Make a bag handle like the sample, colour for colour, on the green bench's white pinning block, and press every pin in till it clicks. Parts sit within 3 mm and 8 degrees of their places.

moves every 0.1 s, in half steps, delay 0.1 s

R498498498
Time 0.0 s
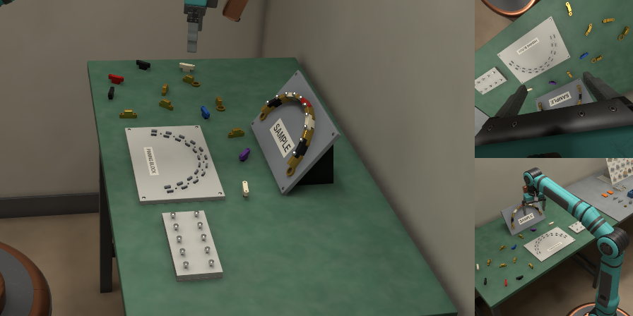C532 R492688664500600500507500600110

E498490
E492465
E486433
E480408
E479401
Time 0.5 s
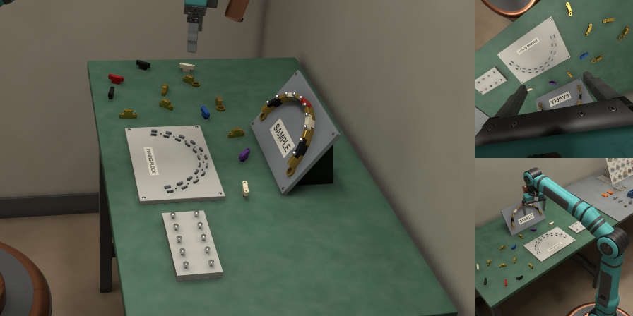C532 R492688664500600500507500600110

E483417
hold
hold
hold
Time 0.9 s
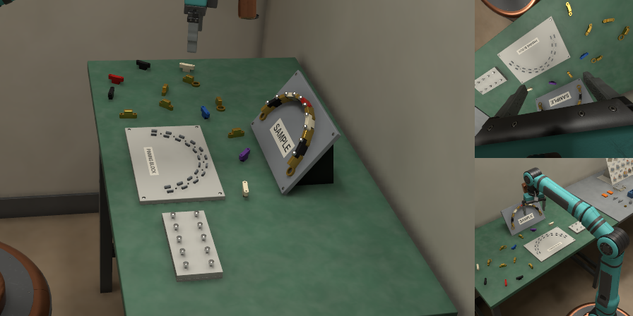C532 R492688664500600500507500600110

hold
hold
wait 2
E500504
E506523
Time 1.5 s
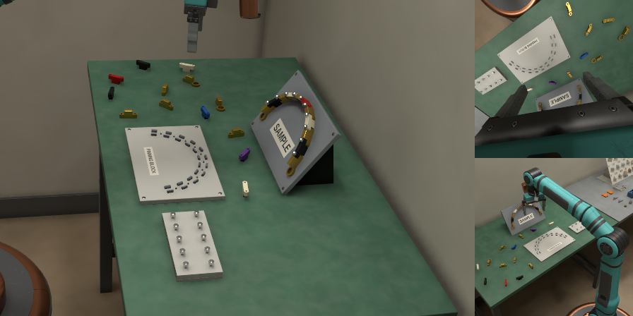C532 R492688664500600500507500600110

E514555
E523588
E529611
E530615
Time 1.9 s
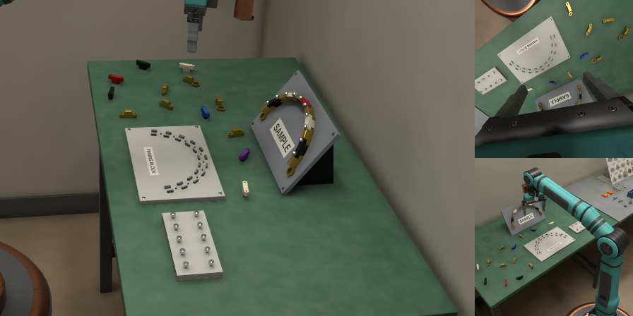C532 R492688664500600500507500600110

E526599
E518567
hold
hold
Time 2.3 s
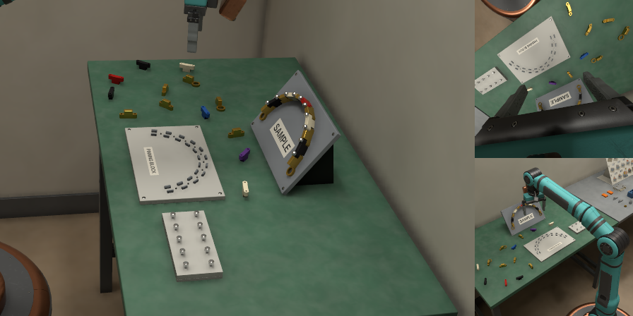C532 R492688664500600500507500600110

hold
hold
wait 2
R497502510500502500460
R498510524500504500460
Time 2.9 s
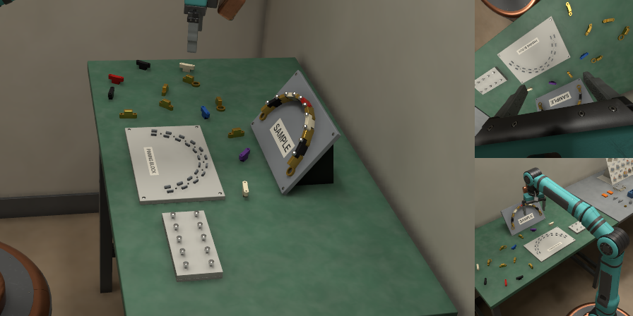C532 R492688664500600500507500600110

R497522546500506500460
R497532566500510500460
R495544589500514500460
R494552605500516500477
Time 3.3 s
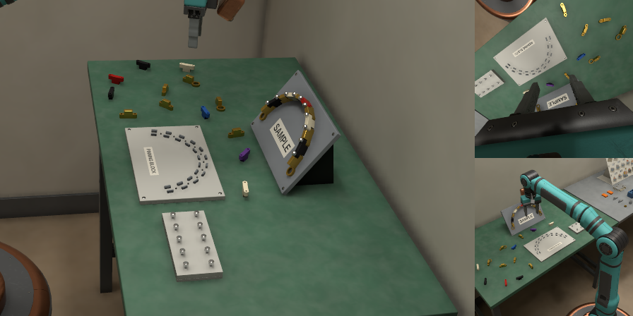C532 R492692672500600500511500599038

R493558616502518500500
R493560620502518500500
R494562621502518500500
R495564619500518500500
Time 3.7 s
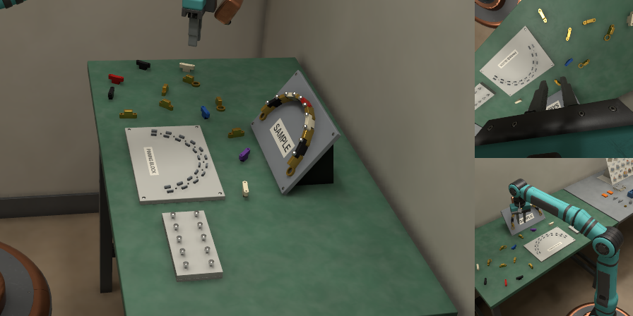C532 R491702691500600500521500598026

R493566618500518500500
R494566617502518500500
R493568616502518499500
R493570615502518499500
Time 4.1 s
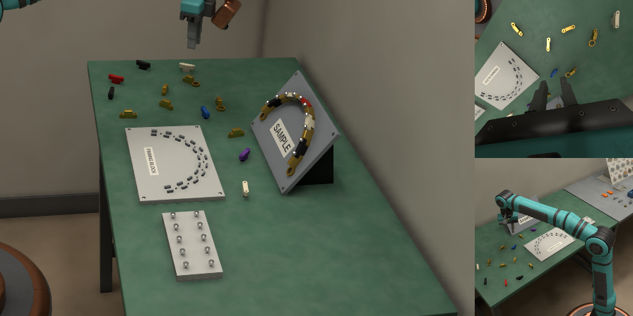C532 R491712708500600499529501596026

R494572614502518499500
R494576613502518499500
R495580607502518499500
R495586602500518500500
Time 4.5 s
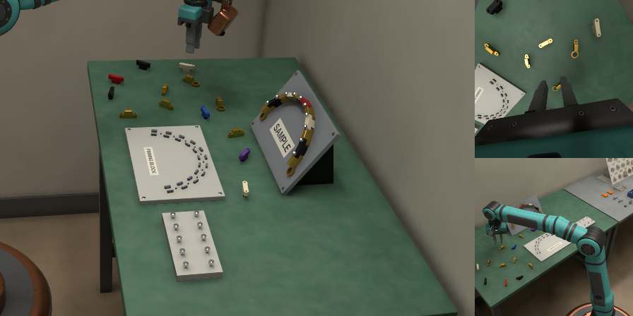C532 R490726730500600500540500592026

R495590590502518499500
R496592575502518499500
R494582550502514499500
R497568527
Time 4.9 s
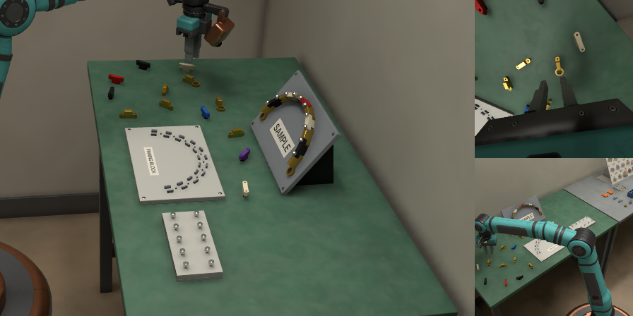C532 R490739743500600500548500588026

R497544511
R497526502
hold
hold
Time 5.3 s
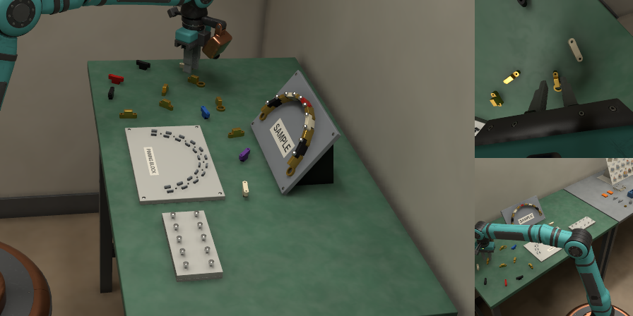C532 R490748747500600500551500586026

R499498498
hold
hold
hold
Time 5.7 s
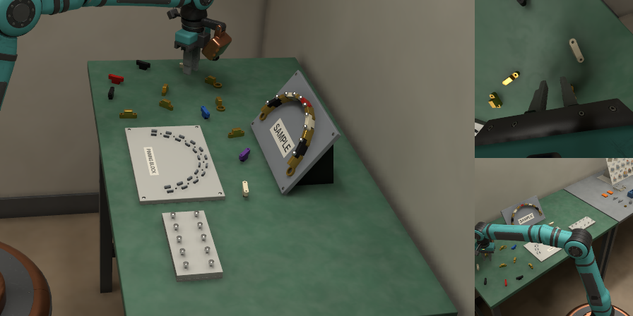C532 R490749747500600500551500586026

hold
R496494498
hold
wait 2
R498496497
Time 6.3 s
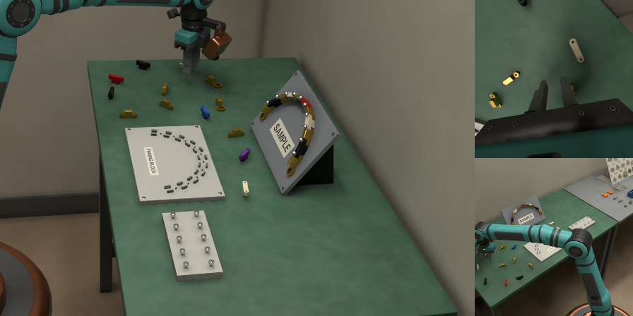C532 R489749747500600500551500586026

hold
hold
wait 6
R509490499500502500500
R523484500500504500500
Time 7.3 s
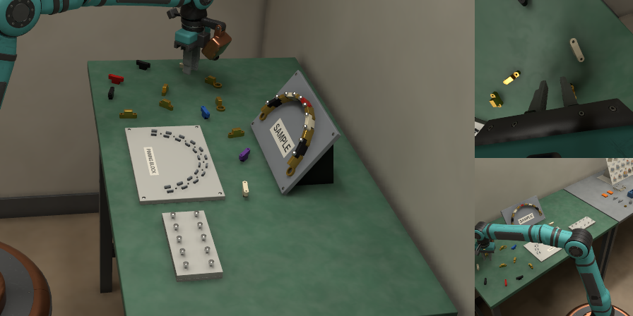C532 R489749747500600500551500586026

R547482500500508500500
R567488499500510500500
R573496500500510500500
R567504500500508500500
